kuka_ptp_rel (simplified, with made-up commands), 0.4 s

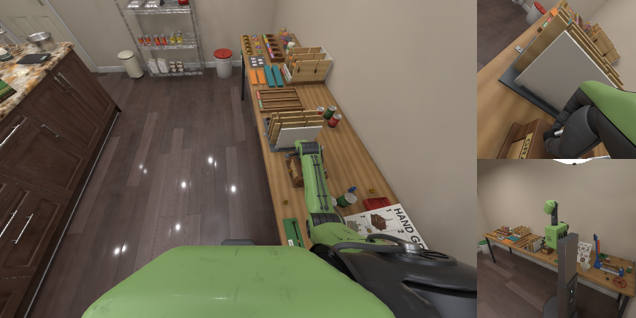R joints 16 14 79 -59 2, 577 -313 104, -2 -22 -98, 100 -9 0, 3, tips 17 34 124, 16 60 125, 7 45 63, -10 43 55. Torso joints 923. Base. Head 0 58. Camera 119 -1 803, 53 0 -85, 0 -100 0

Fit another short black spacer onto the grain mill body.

PTP_REL {A1 0.03, A2 0.23, A3 1.11, A4 -1.13, A5 0.08}
GRIP(7.4)
SET_thumb({thumb_x -1.1, thumb_y -11.6, thumb_z 2.4})
SET_index({index_x -1.5, index_y 12.2, index_z 2.6})
